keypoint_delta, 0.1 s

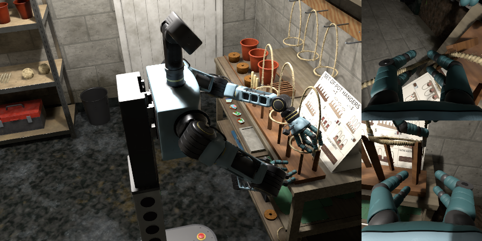R 378 1114 1134, 96 9 27, 28 -10 -95, 50, tips 19 -33 131, 19 33 131, -19 33 131, -19 -33 131. L 480 1013 1165, 53 59 -61, -39 81 44, 20, tips 19 18 131, 19 -18 131, -19 -18 131, -19 18 131. Base. Camera 1931, -4 59 81, 100 7 0

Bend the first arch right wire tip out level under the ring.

R501500500498500505501499496t500499500i500500500m500501500r500500500 L507502499497496492492503495t500500500i500500501m500500500r500500501 B500500500
